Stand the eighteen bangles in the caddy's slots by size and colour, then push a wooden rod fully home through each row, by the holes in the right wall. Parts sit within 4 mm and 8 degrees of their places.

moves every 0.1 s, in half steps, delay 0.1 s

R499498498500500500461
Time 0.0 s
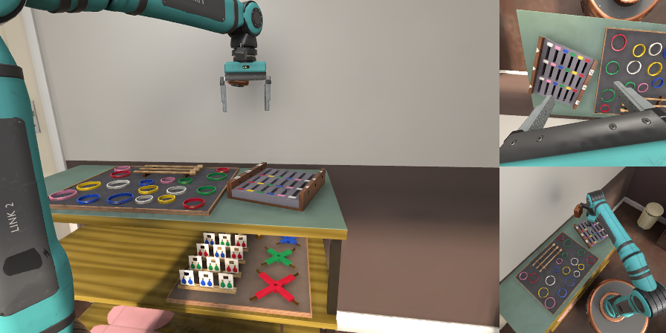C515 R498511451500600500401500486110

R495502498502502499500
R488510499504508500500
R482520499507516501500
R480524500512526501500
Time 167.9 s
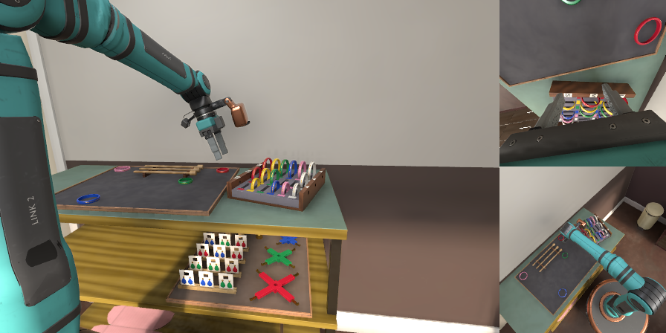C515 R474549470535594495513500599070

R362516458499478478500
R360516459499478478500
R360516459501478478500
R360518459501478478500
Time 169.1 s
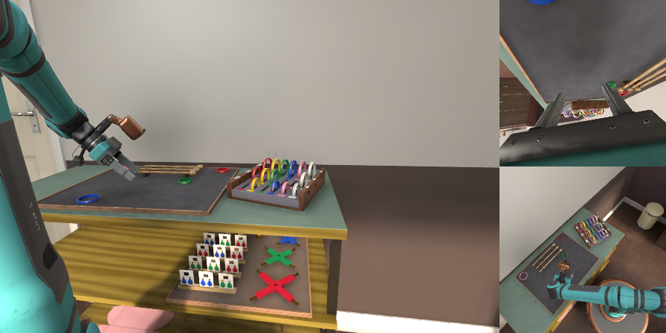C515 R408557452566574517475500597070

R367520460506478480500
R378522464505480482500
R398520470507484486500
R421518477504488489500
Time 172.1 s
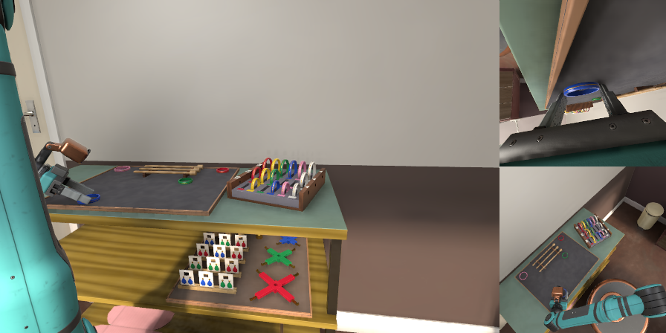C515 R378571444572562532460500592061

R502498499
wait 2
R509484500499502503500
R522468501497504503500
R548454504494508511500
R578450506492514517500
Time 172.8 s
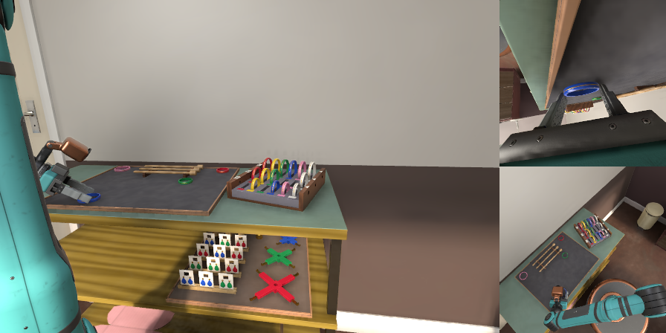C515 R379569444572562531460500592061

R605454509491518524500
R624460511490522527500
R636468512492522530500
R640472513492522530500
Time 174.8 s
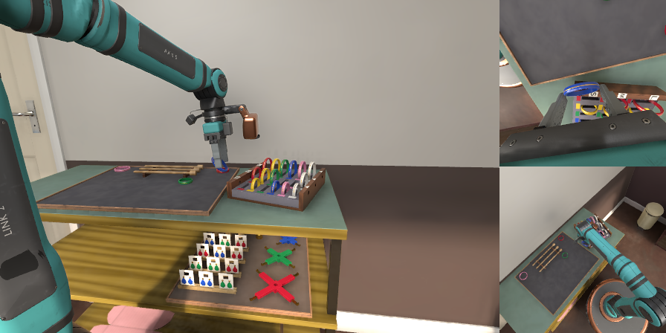C515 R481550453508600498518500598061

R640484513507524530500
R640486513508524532500
R640500513510524531500
R636514512512524530500
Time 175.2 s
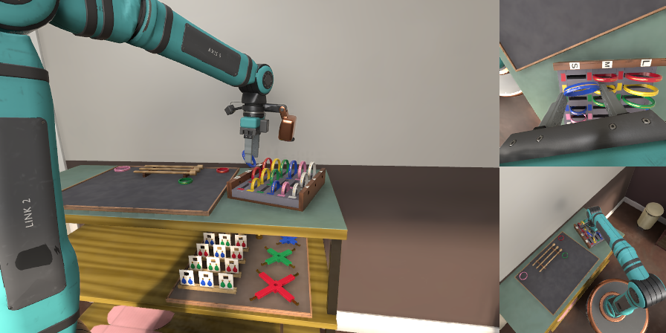C515 R503548455491600503530500595061

R616538508512522525500
R591556507511520524500
R556564503508514518500
R531558501506510513500
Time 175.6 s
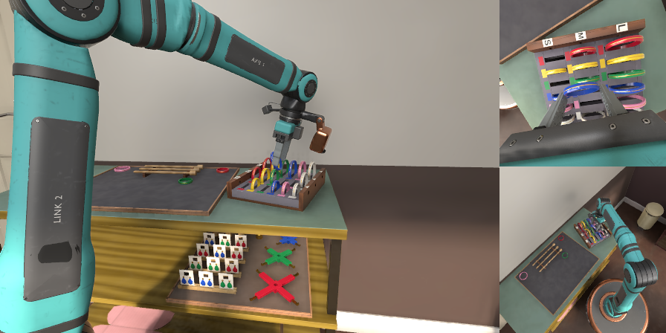C515 R523552457476596511542500591061

R513540499
hold
R499506498
hold
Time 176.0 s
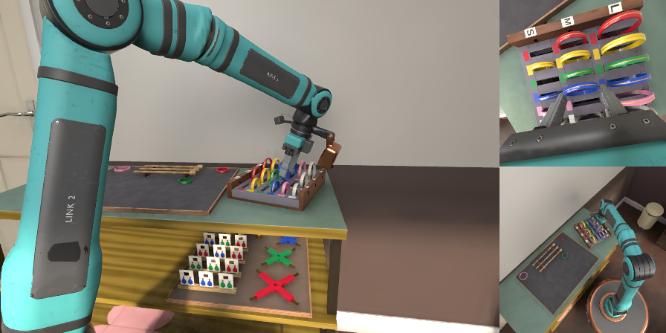C515 R527560457471595514546501589061

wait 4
R497496497
hold
hold
hold
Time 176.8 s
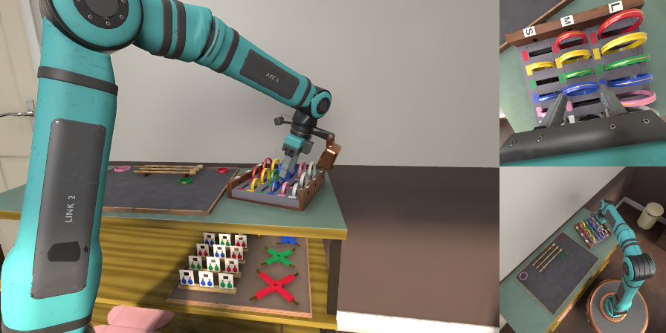C515 R527560457471595514546501589061

hold
R496498500
R492500502
R490504502502502499500
R490504502
R490506502
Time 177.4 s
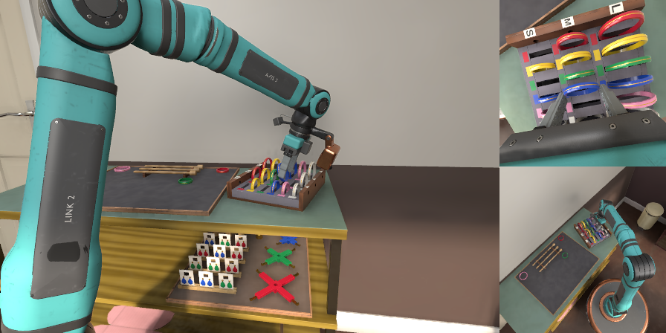C515 R526561457471595514546500589061

R490504502
R492504502
R497504499
R505504496497500495500
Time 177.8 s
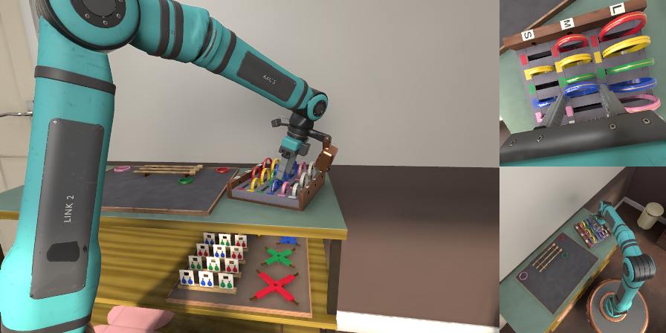C515 R525562458471595515546500589061

R510502493494500487500
R514500491488500479500
R515500489485500472500
R511502491484500470500
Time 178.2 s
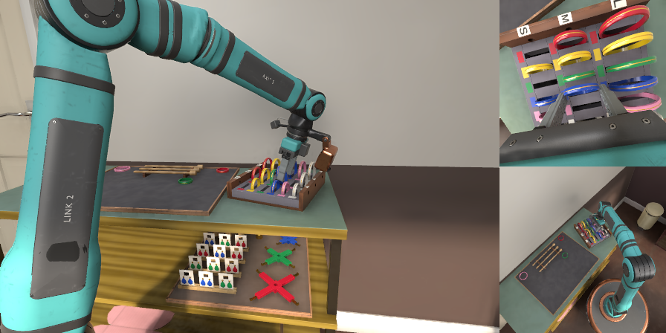C515 R526563457476596513546500589061

R507506492487500471500
R503510497488498475500
R501512497490500478500
R501512497491500480500
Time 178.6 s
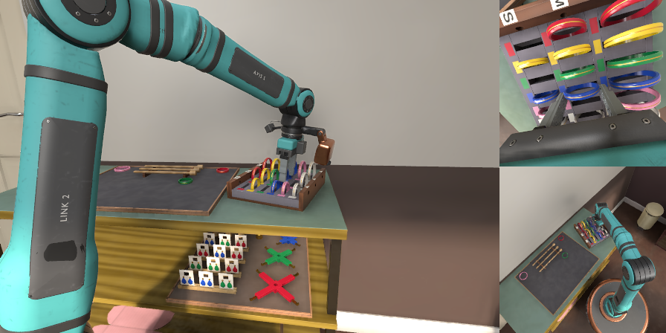C515 R528564456491599505546500589061

R499508498493500485500
hold
R499500498
hold
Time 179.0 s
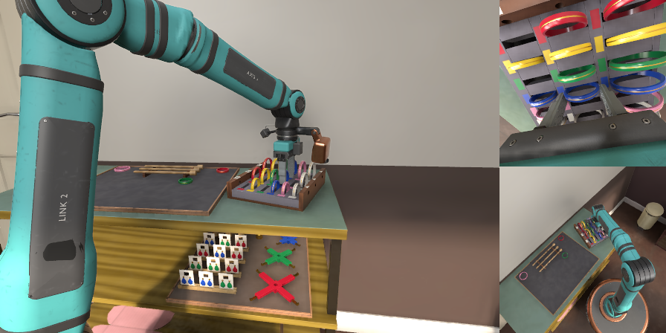C515 R528566456500600500546500589061

hold
R499498498500500500507
hold
hold
hold
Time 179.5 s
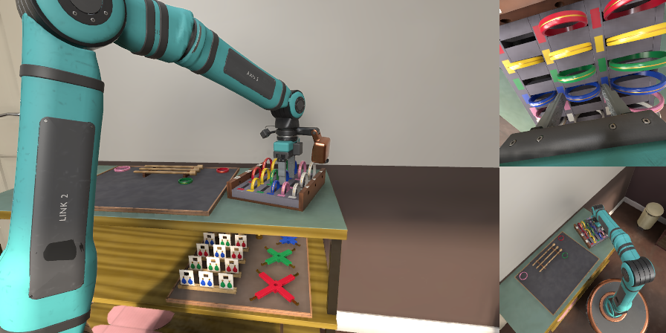C515 R528566456500600500546500589068

R497488499
R494470501499498498500
R483450506497494495500
R462432513496488491500
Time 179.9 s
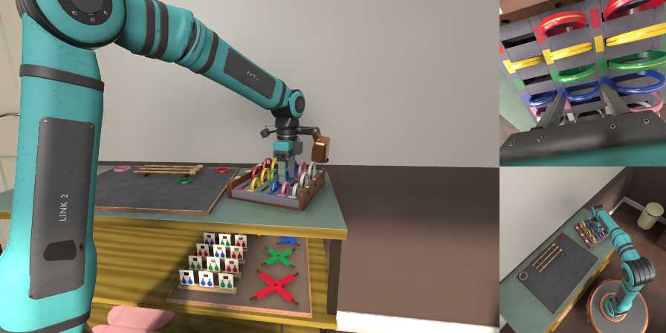C515 R528565456500600500546500589068

R435430526494484487500
R407440536494480483500
R387460546493478481500
R374478551493476481500
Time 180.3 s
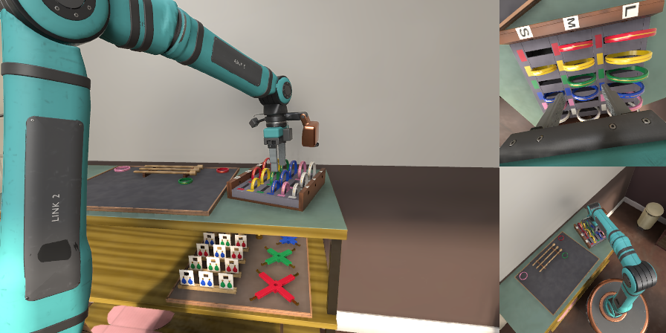C515 R520555460506600497539500592068

R370490553494476483500
R368498554496476482500
R368502552496476482503
R368504554498476481500
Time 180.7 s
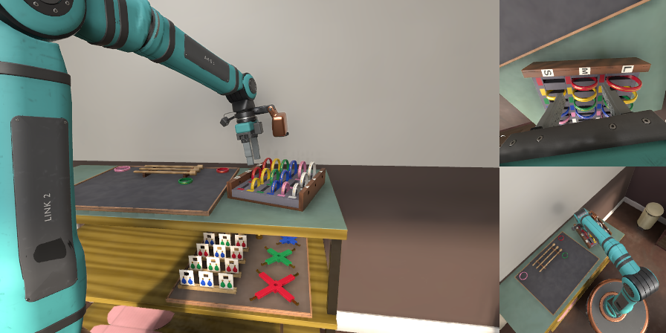C515 R500553469517598495527500596068

R368506554498478481500
R368506554498478481500
R368506552498478481500
R368506552500476480500
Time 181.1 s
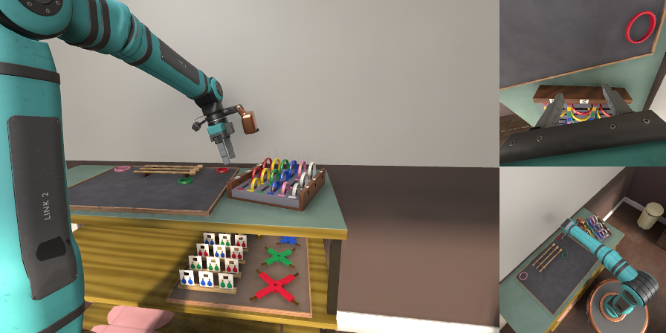C515 R480554478529596496514500599071

R368506552500476480500
R368506554500476480500
R368506554501476482500
R368506554502476481500
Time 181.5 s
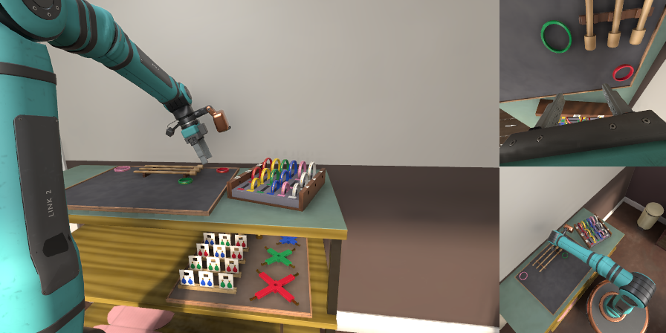C515 R459555487540592499502500600071

R368506554502476481500
R367506555504476480500
R367506555504476480500
R367508555504476480500
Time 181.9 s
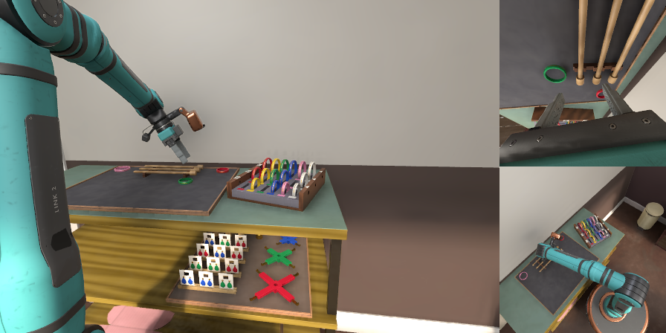C515 R438557496549587506488500599071

R368508554504476480500
R367508555505476482500
R367506555507476481500
R367506555507476481500
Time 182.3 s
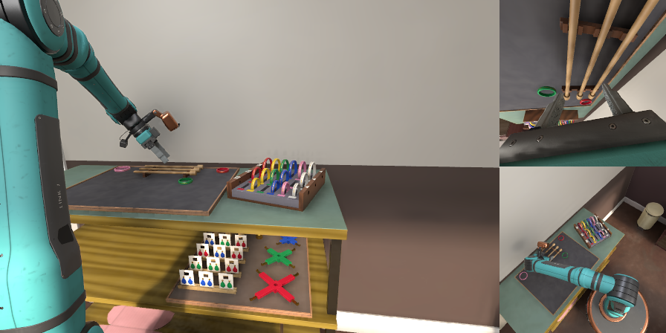C515 R418558505558580514476500597071

R367506555507476481500
R367506555507476481500
R367508555510476482500
R367508555510476482500
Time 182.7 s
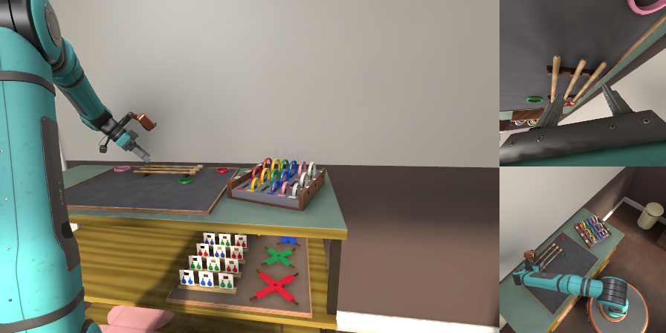C515 R396559514563573525463501593071

R372510552510476484500
R383510547509478485500
R404510540508482488500
R427512529507486490500
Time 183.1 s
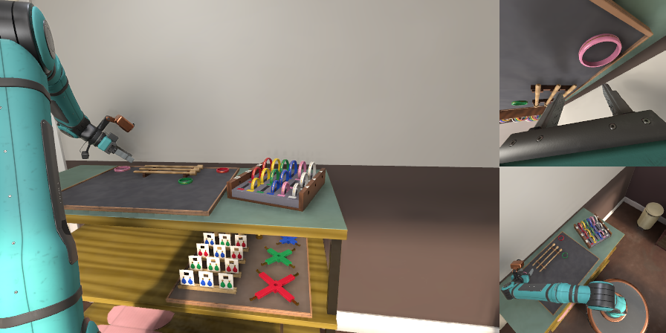C515 R376561523566566536452500588071

R454510519
hold
R493502503
hold
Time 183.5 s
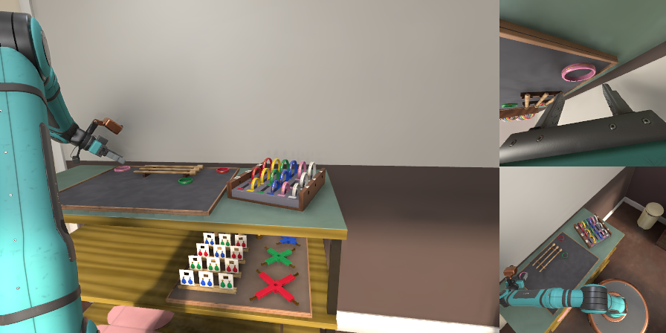C515 R366563527567562542447500585071

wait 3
R504498498
R506498499
hold
hold
